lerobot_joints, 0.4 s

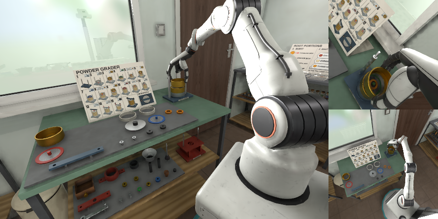R joints 41 42 61 15 67 -84, 694 -399 132, -1 -1 -100, 98 19 -1, 93, tips 22 9 177, 34 124 178, 9 124 178, -14 60 80, -31 60 72. Torso joints 405. Base. Camera 56 403 392, 63 -64 -43, -73 -68 -6
{"j1.pos": 40.9, "j2.pos": 41.9, "j3.pos": 61.3, "j4.pos": 15.0, "j5.pos": 66.9, "j6.pos": -83.8, "grip.pos": 69, "thumb_x.pos": 21.6, "thumb_y.pos": 9.1, "thumb_z.pos": 176.7, "index_x.pos": 34.2, "index_y.pos": 124.0, "index_z.pos": 178.3, "middle_x.pos": 9.2, "middle_y.pos": 123.7, "middle_z.pos": 178.0, "ring_x.pos": -14.1, "ring_y.pos": 60.5, "ring_z.pos": 79.9, "little_x.pos": -31.2, "little_y.pos": 59.7, "little_z.pos": 72.0, "t1.pos": 404.7, "forward.pos": 0.0, "left.pos": 0.0, "turn_left.pos": 0.0}

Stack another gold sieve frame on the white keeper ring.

{"j1.pos": 40.8, "j2.pos": 41.4, "j3.pos": 62.2, "j4.pos": 16.0, "j5.pos": 65.4, "j6.pos": -84.0, "grip.pos": 58, "thumb_x.pos": 22.4, "thumb_y.pos": 35.1, "thumb_z.pos": 175.2, "index_x.pos": 33.3, "index_y.pos": 112.6, "index_z.pos": 178.3, "middle_x.pos": 8.8, "middle_y.pos": 109.5, "middle_z.pos": 176.6, "ring_x.pos": -14.3, "ring_y.pos": 60.8, "ring_z.pos": 79.7, "little_x.pos": -30.6, "little_y.pos": 59.7, "little_z.pos": 71.8, "t1.pos": 404.7, "forward.pos": 0.1, "left.pos": 0.2, "turn_left.pos": 0.0}
